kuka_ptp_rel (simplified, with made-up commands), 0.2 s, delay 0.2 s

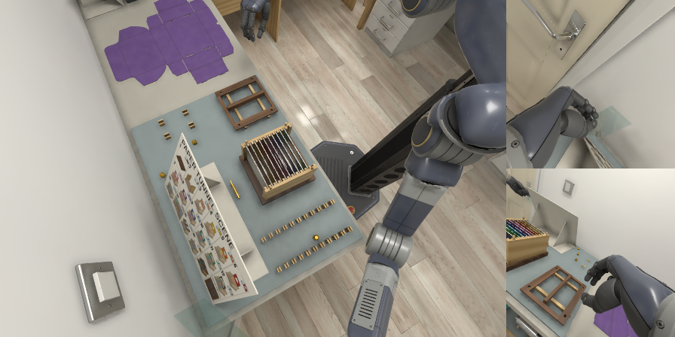R joints 64 82 -84 86 123 -54 -37, 533 -186 224, 3 39 -92, 63 71 32, 21, tips 15 29 124, 24 65 125, 6 65 125, -10 40 66, -22 39 59. L joints 84 47 -22 70 59 -66 54, 442 688 215, 90 -33 -29, -21 -90 38, 0, tips 14 -40 124, 23 -51 125, 5 -52 124, -10 -43 56, -22 -41 51. Torso joints 569. Base. Camera 431 481 813, 6 -32 -94, -99 -15 -1

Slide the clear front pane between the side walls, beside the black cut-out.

R: GRIP(11.7)
R: SET_thumb({thumb_x 0.1, thumb_y 3.0, thumb_z -0.2})
R: SET_index({index_x -0.2, index_y -2.4, index_z 0.0})
R: SET_middle({middle_x 0.5, middle_y -1.7, middle_z -0.2})
L: PTP_REL {A1 -0.31, A2 0.79, A3 0.31, A4 4.29, A5 1.08, A6 -3.68, A7 1.85}
